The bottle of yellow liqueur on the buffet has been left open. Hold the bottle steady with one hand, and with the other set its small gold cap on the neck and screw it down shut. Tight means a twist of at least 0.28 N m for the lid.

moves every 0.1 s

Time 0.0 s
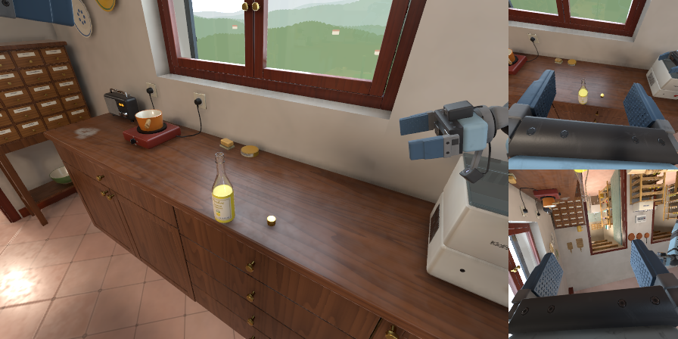C533 R580554363411536529471505404094e639611285 L445497331547519586587509451094e343537258

hold
R498502501501500499500 L501504501
R494506504502499497500 L501510504
R486513508503497493500 L503522508499500500500
R478520513506496489500 L505535513498499500500
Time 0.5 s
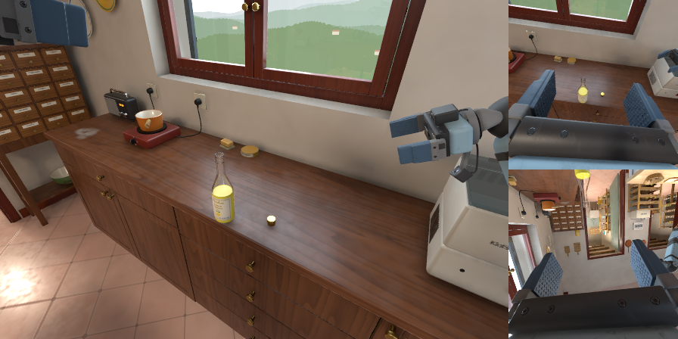C533 R575558366414542528475511404094e639610287 L446504333546520586587509451094e343540258

R472526517508494486500 L506545518497499500500
R468531519509492484500 L507553521497499501500
R466534520509492483500e487496520 L509556522497499501500
R465534521509491483500e483497522 L509557522497499500500
R465534521509489483500e482495523 L509557523497499500500
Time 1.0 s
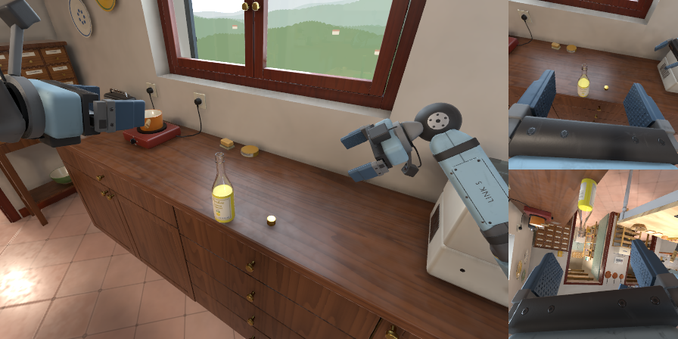C533 R557576377426563524497533405094e633608296 L450534345545526586588507452094e345554262

R466534520508489482500e481494523 L509557523496499501500
R467535520508488482500 L509556523496499501500
R468535520507487482500 L510555524497499500500
R468536519506486482500 L510555524497499500500
R468536519506485482500 L510556524496498501500
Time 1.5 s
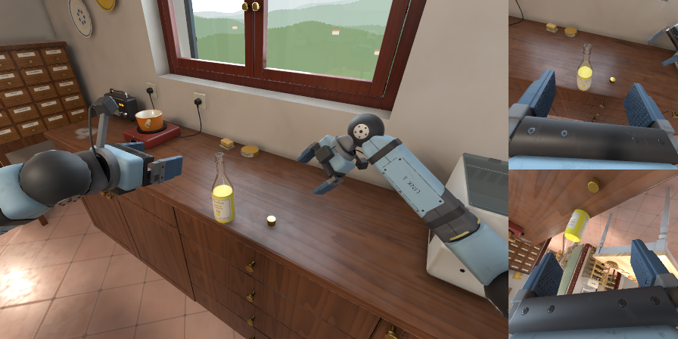C533 R539596388446582517534540415094e621604309 L456565359543532585589505454094e352571267

R470536518506484482500 L510555525496498501500
R472535515505483482466e469494522 L510557523496499501500
R474532512504482482500 L510556521497499500500
R506484490500505505500 L496485489502500499500
L496489491
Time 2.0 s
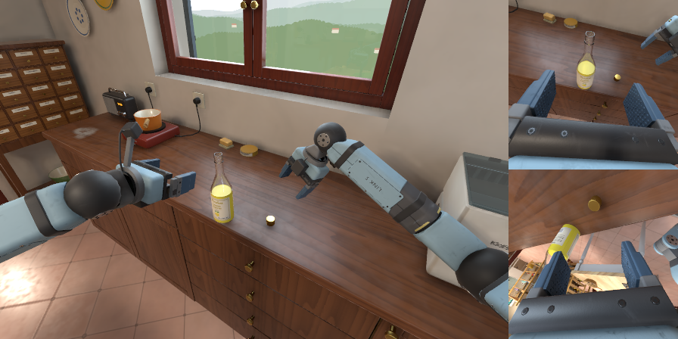C533 R533604392456589514550537422061e611601316 L457576365541534585589505455094e357577269

R507486492 L497496495500500500500
hold
R497498500 L495502499
R496497499 L495501499500500499500
R496497499500500499500 Le498493501
